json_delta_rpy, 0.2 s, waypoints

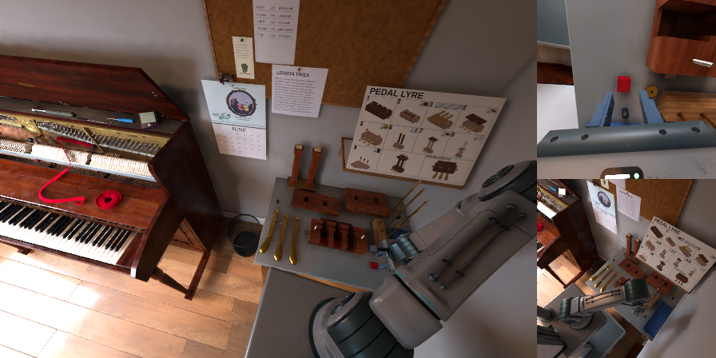R 386 -211 73, 9 1 -100, 96 26 9, 39. Base. Camera -3 172 921, 62 18 -76, 28 -96 0

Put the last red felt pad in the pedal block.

{"arm": {"position": {"x": 1.6, "y": 0.5, "z": -1.5}, "rotation": {"roll": -0.2, "pitch": 4.8, "yaw": -8.3}}}
